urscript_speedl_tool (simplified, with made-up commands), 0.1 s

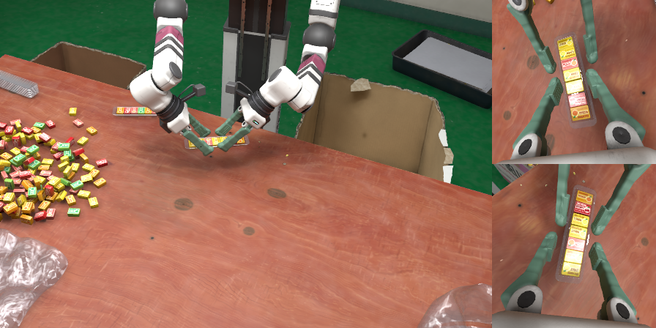R -52 937 1180, 63 77 10, 15 0 -99, 56. L -4 931 1187, -66 75 -10, -15 0 99, 42. Camera 1029, 4 65 76, 100 -6 0

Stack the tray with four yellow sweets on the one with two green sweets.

right: speedl(in_tool([0.000, 0.000, 0.000, 0.00, 0.00, 0.00]), a=5)
right: rq_move(180)
left: speedl(in_tool([0.000, 0.000, 0.000, 0.00, 0.00, 0.00]), a=5)
left: rq_move(183)
